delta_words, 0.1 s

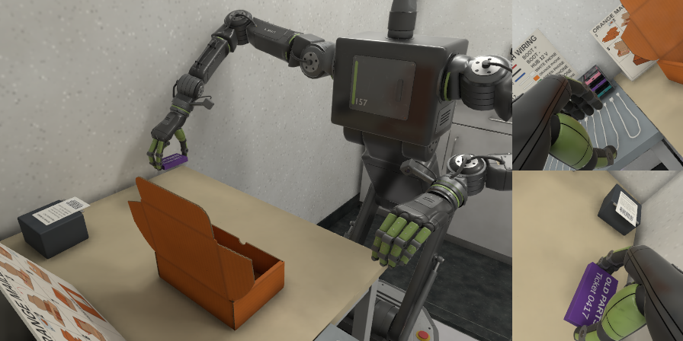R -260 493 1073, 0 100 0, -69 0 -72, 80, tips 15 2 124, 24 96 126, 6 96 125, -10 43 56, -22 41 51. L 229 461 570, -42 85 -32, 68 53 51, 52, tips 15 -14 124, 21 -80 125, 4 -81 125, -12 -81 122, -27 -83 109. Base. Camera 1402, -1 44 90, 100 2 0

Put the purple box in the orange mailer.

R right 19 down 1 near 45 tipaway 0 close 15t501517500i500494501m500492500r500500500l500500500 L right 0t500500500i500501500m500500500r500500500l500500500 B500500500
